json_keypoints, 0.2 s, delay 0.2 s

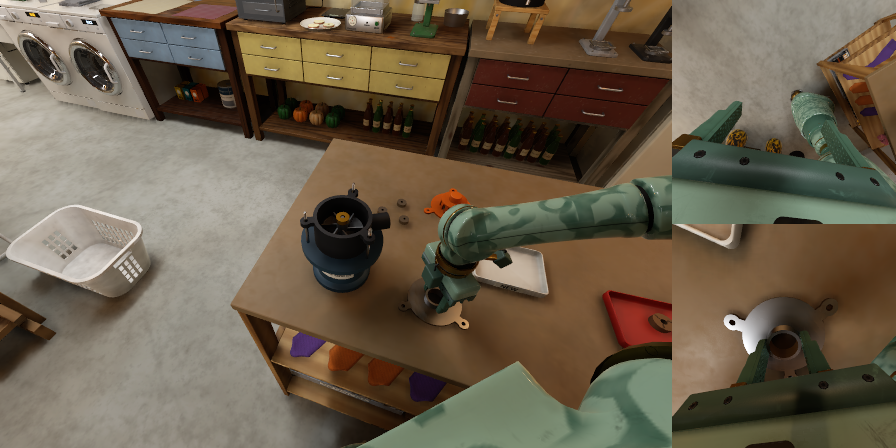R 310 -337 20, 0 0 -100, -99 12 0, 43. L 404 402 358, 0 0 -100, 0 -100 0, 110. Base. Head -23 48. Camera 122 -31 574, 61 -26 -74, -39 -92 0
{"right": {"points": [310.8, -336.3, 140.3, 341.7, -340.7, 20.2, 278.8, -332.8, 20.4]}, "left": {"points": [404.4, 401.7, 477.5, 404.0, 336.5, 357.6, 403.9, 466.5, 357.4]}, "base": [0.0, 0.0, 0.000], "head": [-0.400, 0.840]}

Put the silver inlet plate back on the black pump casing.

{"right": {"points": [311.7, -334.4, 198.7, 337.8, -338.2, 78.7, 284.9, -331.5, 78.8]}, "left": {"points": [404.3, 401.8, 477.7, 403.9, 336.6, 357.8, 403.8, 466.6, 357.6]}, "base": [0.0, -0.1, 0.000]}
